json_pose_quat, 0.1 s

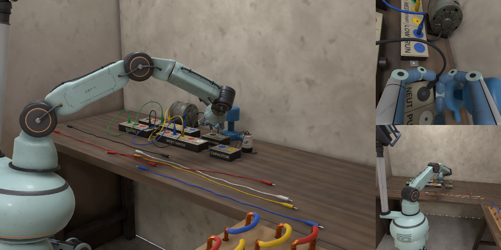R 645 -191 73, 48 64 -60, 85 -52 11, 6, tips 0 -14 132, 6 7 130, -7 8 131. Base. Camera -760 -1315 560, 72 64 -26, 66 -75 -1
{"arm": {"position": [0.645, -0.191, 0.073], "rotation": [0.173, -0.768, -0.458, -0.413], "gripper": 0.006, "thumb": [0.000, -0.014, 0.132], "index": [0.006, 0.007, 0.130], "middle": [-0.007, 0.008, 0.131]}, "base": [0.000, 0.000, 0.000]}

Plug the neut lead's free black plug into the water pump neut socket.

{"arm": {"position": [0.646, -0.192, 0.067], "rotation": [0.175, -0.774, -0.447, -0.413], "gripper": 0.000, "thumb": [0.000, -0.007, 0.128], "index": [0.002, 0.002, 0.127], "middle": [-0.003, 0.001, 0.126]}}
